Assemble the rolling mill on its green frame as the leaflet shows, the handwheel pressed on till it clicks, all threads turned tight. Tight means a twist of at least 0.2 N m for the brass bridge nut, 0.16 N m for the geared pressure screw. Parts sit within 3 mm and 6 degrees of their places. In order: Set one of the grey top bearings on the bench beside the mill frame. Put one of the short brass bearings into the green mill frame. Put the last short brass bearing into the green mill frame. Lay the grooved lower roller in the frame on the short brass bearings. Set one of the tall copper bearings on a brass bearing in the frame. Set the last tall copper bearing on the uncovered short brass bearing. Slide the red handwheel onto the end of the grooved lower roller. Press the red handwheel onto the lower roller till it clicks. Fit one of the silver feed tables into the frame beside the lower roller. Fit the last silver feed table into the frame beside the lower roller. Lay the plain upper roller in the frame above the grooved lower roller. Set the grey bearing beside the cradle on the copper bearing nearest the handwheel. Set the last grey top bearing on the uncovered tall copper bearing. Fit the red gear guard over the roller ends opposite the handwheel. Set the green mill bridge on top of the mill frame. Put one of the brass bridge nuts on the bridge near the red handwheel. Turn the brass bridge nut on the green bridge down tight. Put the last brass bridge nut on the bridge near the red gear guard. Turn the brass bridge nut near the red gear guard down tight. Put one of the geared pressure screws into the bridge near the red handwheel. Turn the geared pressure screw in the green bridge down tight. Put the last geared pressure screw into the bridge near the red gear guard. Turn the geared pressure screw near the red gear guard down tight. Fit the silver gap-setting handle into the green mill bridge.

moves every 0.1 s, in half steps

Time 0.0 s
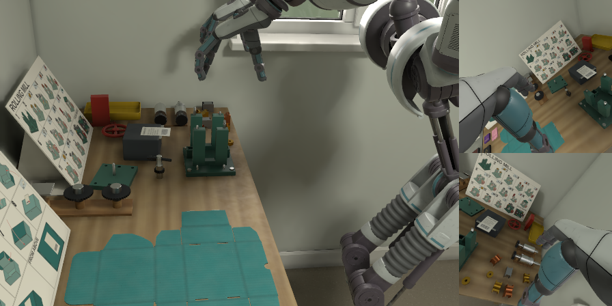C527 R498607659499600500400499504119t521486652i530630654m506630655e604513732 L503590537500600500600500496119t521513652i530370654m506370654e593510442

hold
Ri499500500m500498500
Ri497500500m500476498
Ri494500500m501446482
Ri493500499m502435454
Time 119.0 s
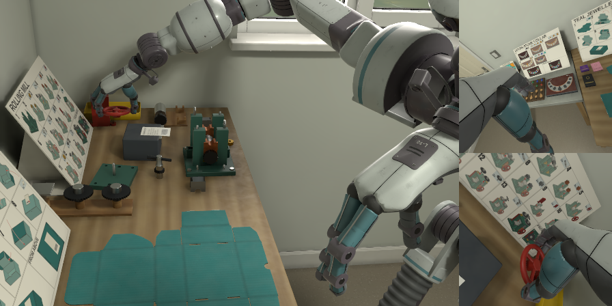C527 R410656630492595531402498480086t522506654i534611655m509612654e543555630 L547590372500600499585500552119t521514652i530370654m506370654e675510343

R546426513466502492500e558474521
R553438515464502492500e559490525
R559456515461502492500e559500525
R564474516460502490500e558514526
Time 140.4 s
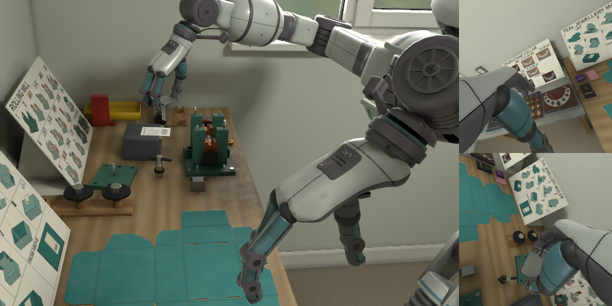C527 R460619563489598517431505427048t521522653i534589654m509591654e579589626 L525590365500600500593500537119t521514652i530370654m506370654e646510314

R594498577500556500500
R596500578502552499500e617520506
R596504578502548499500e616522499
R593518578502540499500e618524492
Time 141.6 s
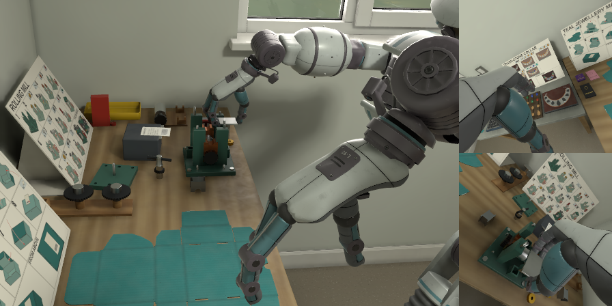C527 R501649596503598521401506485048t521522653i534589654m509591654e634602622 L525590365500600500593500537119t521514652i530370654m506370654e646510314

R500532500
R502518499
hold
hold
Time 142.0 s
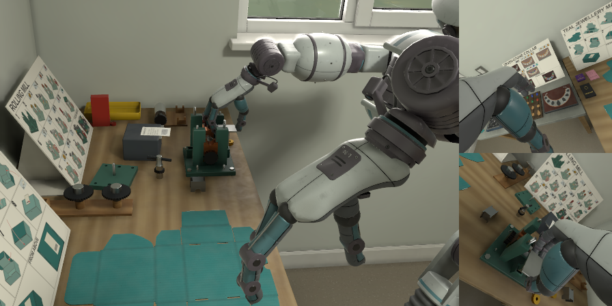C527 R501654596502598521401506485048t521522653i534589654m509591654e635602622 L525590365500600499593500537119t521514652i530370654m506370654e646510314

hold
R499500498503500500500
R497502497506500500500
R497504497507498499500
R497504497507498499500
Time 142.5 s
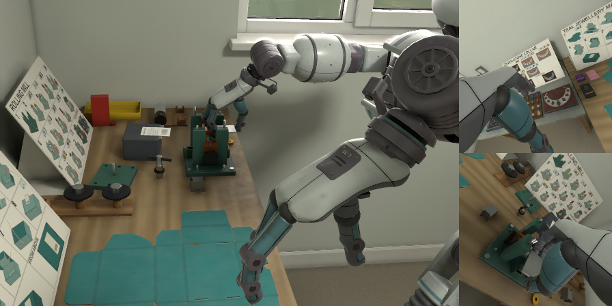C527 R501655596502597525401506485048t521522653i534589654m509591654e634601622 L525590365500600499593500537119t521514652i530370654m506370654e646510314

R499504498
R500506500
R500508500e499508498
R500508500
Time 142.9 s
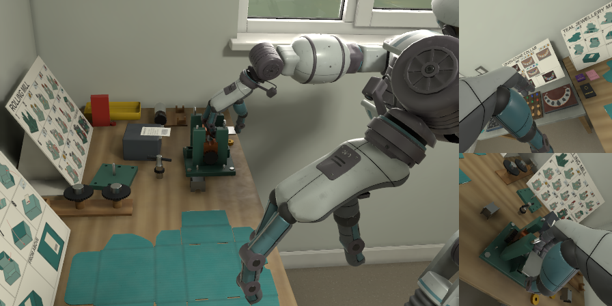C527 R500656596503596526401507485048t522522653i534589654m509591654e633601622 L525590365500600499593500537119t521514652i530370654m506370654e646510314

R500506500
R500506500
hold
hold
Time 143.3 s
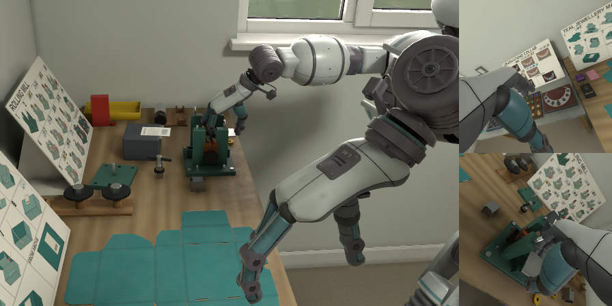C527 R500658596503596526401507485048t521522653i534589654m509591654e633602622 L525590365500600499593500537119t521514652i530370654m506370654e646510314

hold
R500504500
R500510500
R500514500
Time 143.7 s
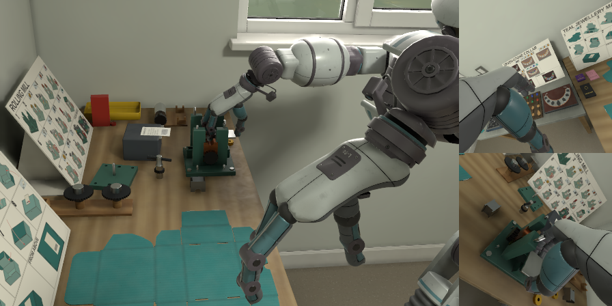C527 R500659596503596526401507485048t521522653i534589654m509591654e633602622 L525590365500600499593500537119t521514652i530370654m506370654e646510314

R499514498
R500512497
R502508499e500508497
R500506500
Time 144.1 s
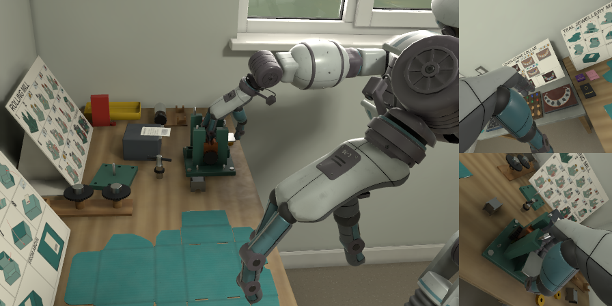C527 R500662596503596526401507485048t521522653i534589654m509591654e633602622 L525590365500600499593500537119t521514652i530370654m506370654e646510314

hold
hold
hold
Rt501515498i499494499m500493498
Rt500505500i500498500m500498500
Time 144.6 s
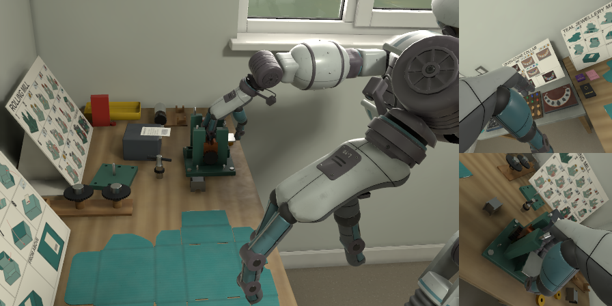C527 R500662596502596526401507485048t521521653i533588654m509591654e633603622 L525590365500600499593500537119t521514652i530370654m506370654e646510314

Rt500499500i500501500m500501500
R500500500
Ri500502500m500501500
Rt500501500i500502500m500501500
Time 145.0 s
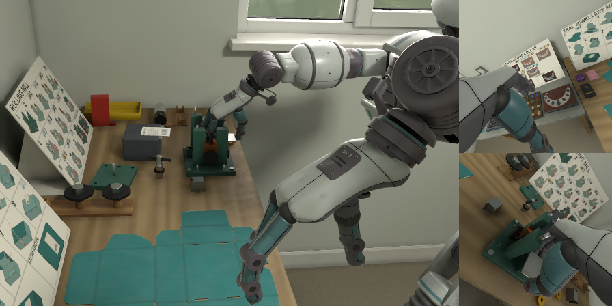C527 R501662596502596526401507485051t521519653i533589654m509592654e634603622 L525590365500600499593500537119t521514652i530370654m506370654e646510314

Rt500498500i500504500m500503500
Rt500495499i500511500m500507500
Ri500512500
R497500500t500499500i500514501
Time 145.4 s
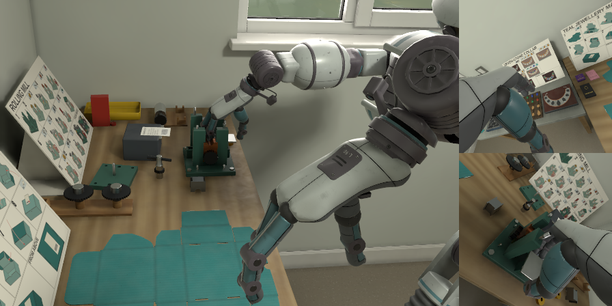C527 R501661596502596526401507484060t521514653i533593654m509597654e634603622 L525590365500600500593501537119t521514652i530370654m506370654e646510314

Rt500502501i501513501m500504501
Ri501513501
R496502501t500502500i501514500m500501500
R496492501i502515501
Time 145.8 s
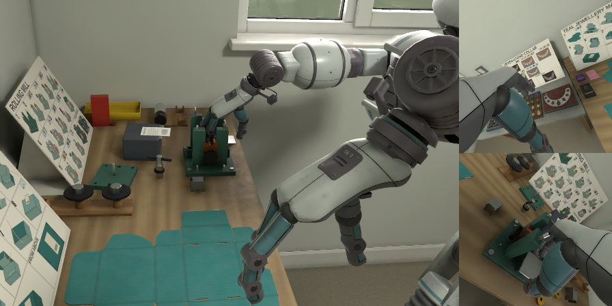C527 R501661596502597526401506484060t521517653i533595654m509600655e634603622 L525590365500600500593501537119t521514652i530370654m506370654e646510314

R494476500
R496458498i502513500m500499500e493494501
R497446500e494492502
R500432500i499494500e491488502
